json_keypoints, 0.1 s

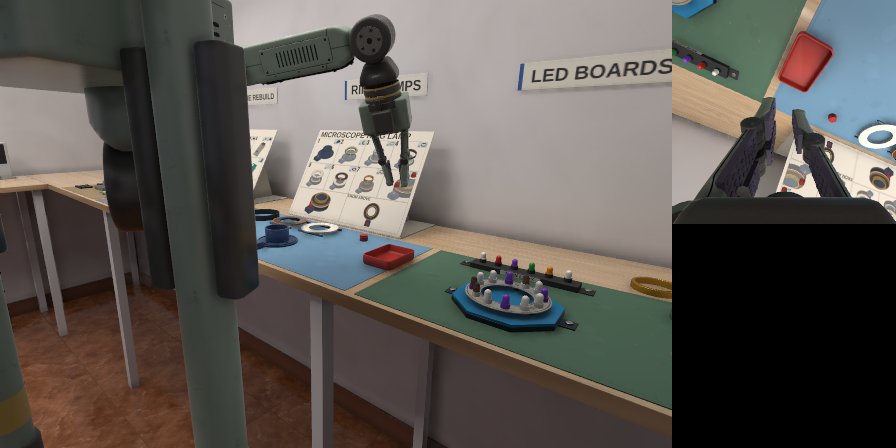R 614 -201 1006, 30 -15 -94, -1 99 -16, 17. Base. Camera -129 -317 1096, 92 30 -25, 31 -95 0
{"arm": {"points": [578.0, -183.3, 1118.9, 614.3, -219.6, 1008.9, 614.1, -182.9, 1003.0]}, "base": [0.0, 0.0, 0.000]}

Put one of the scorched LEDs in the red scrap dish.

{"arm": {"points": [574.2, -233.7, 1119.8, 605.1, -265.3, 1006.7, 599.9, -228.8, 1001.2]}, "base": [-0.2, 0.1, 0.000]}
